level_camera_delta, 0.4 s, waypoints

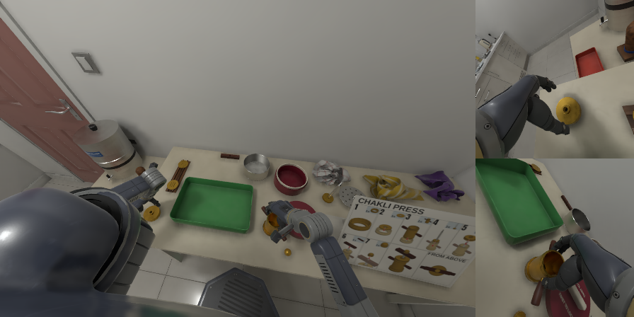R 153 660 242, 0 100 -1, -40 1 91, 60, tips 16 7 124, 24 82 125, 5 81 125, -10 43 56, -22 42 51. L -415 683 307, 0 100 0, 98 0 20, 88, tips 15 5 125, 24 -98 126, 6 -99 125, -10 -40 66, -21 -39 59. Base. Head 20 49. Camera 760, 0 75 66, 100 0 0

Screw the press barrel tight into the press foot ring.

R501501500501409500514t500496500i500509500m501509500r500497508l501497505 L500500500500500500501t500500500i500500500m500500500r500500500l500500500 B500500500
